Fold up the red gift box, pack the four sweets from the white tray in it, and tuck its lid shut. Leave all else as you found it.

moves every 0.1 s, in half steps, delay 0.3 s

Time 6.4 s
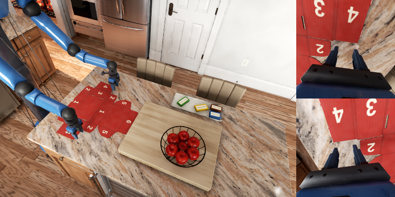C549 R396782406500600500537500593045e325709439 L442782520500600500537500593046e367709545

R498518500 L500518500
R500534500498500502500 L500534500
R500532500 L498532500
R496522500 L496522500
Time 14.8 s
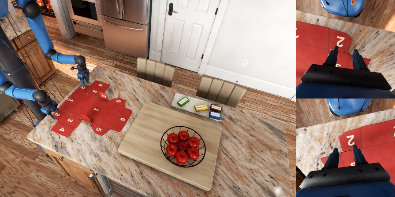C549 R343781444504600508537491592045e267735465 L377782528497600491536509593046e307735566

hold
hold
R496498500 L496498500
hold
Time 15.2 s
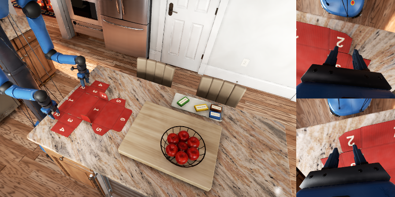C549 R344782444503600508537491592045e267735465 L377782528497600491536509593046e307735566

hold
hold
R500520502500498500500 L498520500
R500538504 L496536499
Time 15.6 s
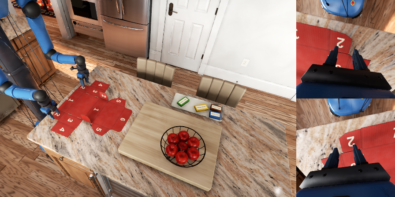C549 R343781444503600508537491592045e267735465 L377781528497600491536509593046e307735566

R500534504 L496534497
R501522506 L495522495
R503510510 L495512491
R506506513 L494508487500500500500
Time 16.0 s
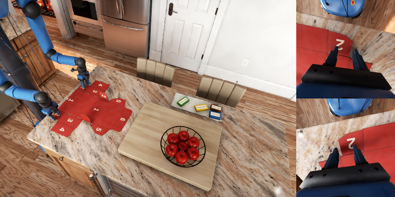C549 R343787444503600508536491593045e266735466 L376787527497600491536509593046e306735566

R506504513 L494506485
R505502509 L494504487
R503498506 L497498490
R503492506 L497492492
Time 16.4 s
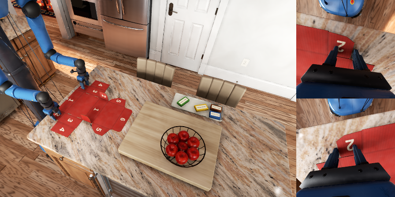C549 R344788446503600507536493593046e266735465 L375788526498600493536507593046e306735566

R503484506 L497484492
R503476508 L497478492
R503472512 L495472491
R506470513 L494470487
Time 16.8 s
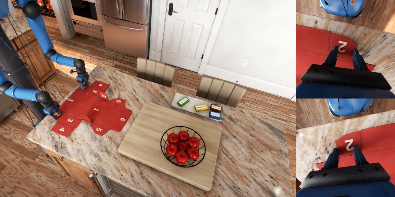C549 R344787446502600507537493593046e266735465 L375786526497600493536507593047e306735566

R506468517 L494470483
R509468521 L493468479
R509472523 L491470477
R511474527506500497500 L491472473496500502500
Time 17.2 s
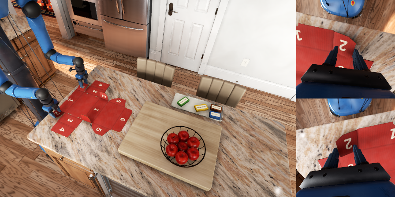C549 R345780448503600507537493593046e267735465 L375780524498600493536507593047e307735566

R515472536511500495500 L487472463489500505500
R518472546519498492500 L482472454479500509500
R521478554527498491500 L479478446473500509500
R523488558529500490500 L479488442473500511500
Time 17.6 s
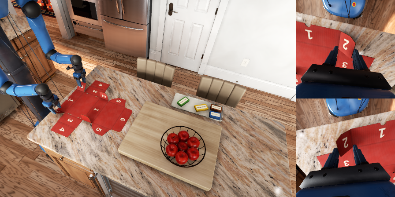C549 R347773453504599509537490592046e269734465 L373773519496599491536510593047e309734564

R523502558527500491500 L479504442473502511500
R523516556525500491500 L479518444475500511500
R520534548517500494500 L482536450483500508500
R515550538510500497500 L487552459
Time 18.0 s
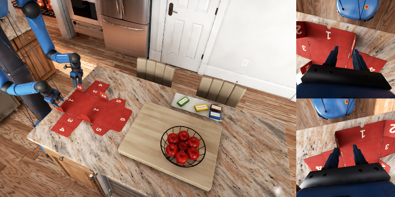C549 R351768465511596527535471589045e270734465 L368768507490596473535529589045e310734564

R513550527 L492550471494500501500
R508544517 L494544483
R501538512 L493538493
R499530506 L496530497
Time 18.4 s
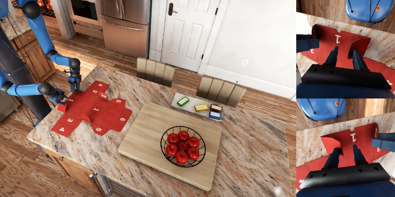C549 R355777473514593534534463586045e269735465 L365777498486593466534537587046e308735564

R500518502 L498518498
hold
hold
hold
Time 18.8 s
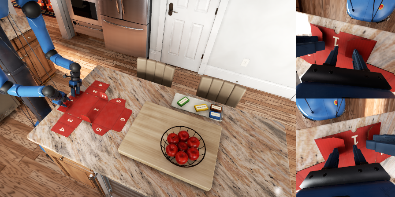C549 R355783475514593535534463586045e268735465 L364783497487593465534538586046e308735565

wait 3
R500498498 L500500500502500500500
R499486494494500503500 L503488506506500499500
R496472486489500505500 L506472513512500497500
R491464475485500506500 L511462525515500494500
R485462464481500506500 L515462536519500492500
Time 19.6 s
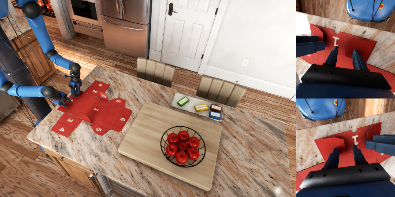C549 R355783474514593534534463587045e268735465 L364783497487593466534537587046e308735565

R480472452481500508500 L518472550519500492500
R481484444483500508500 L525484553517500494500
R503496455489500505500 L532496530512500497500
R528506468494500503500 L543504503506500497500
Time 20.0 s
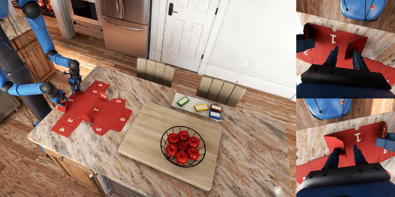C549 R353775468509597522536476590045e270735465 L367775504492597478535524590046e309735564

R548512462494500503500 L562512496506500497500
R554514445494500501500 L577514505506500497500
R533512421494500501500 L577512535506500499500
R502510403494500503500 L569510568506500497500
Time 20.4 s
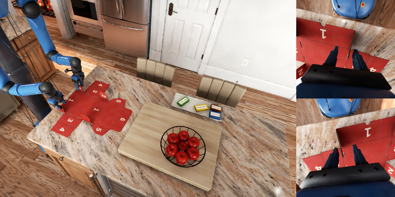C549 R356775457505599514536485592045e277734463 L377775509495599486536515592046e315734560

R485508395494500503500 L559508587506500497500
R481506396494500501500 L557508590506500497500
R486512399 L559512583
R494516406496500500500 L559516573502500498500
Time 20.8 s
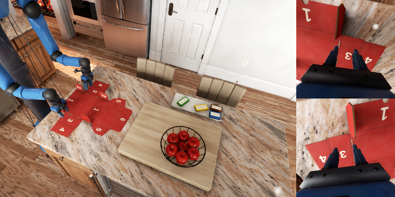C549 R360778437503599510536489592045e284733459 L393778522495599490536511593046e323733559

R499516426 L549514554
R502512449 L535512536
R501506476 L518506518
hold
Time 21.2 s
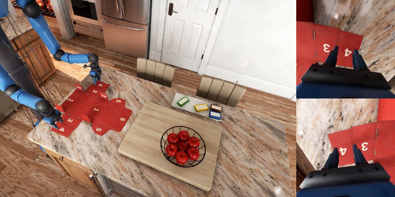C549 R358780418503600508536491593045e288731453 L404780537496600491536510593046e330731560

hold
hold
R500518502 L498520498
R502536502 L500538496
